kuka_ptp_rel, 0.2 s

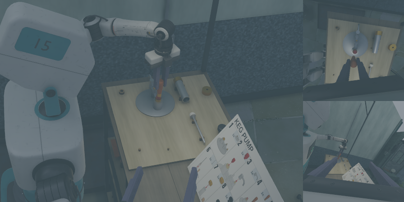R joints 14 66 54 109 -44 89 -35, 318 -332 1323, 48 87 -13, 85 -43 31, 128. L joints 93 51 -77 91 -88 105 147, 494 298 1022, 1 -1 -100, 96 29 0, 25. Torso joints 358. Base. Camera 72 -948 2212, 21 68 -70, 97 -25 6

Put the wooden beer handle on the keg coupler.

L: PTP_REL {A1 0.00, A2 3.62, A3 0.19, A4 -3.01, A5 -0.99, A6 0.48, A7 10.41}
L: GRIP(0.0)
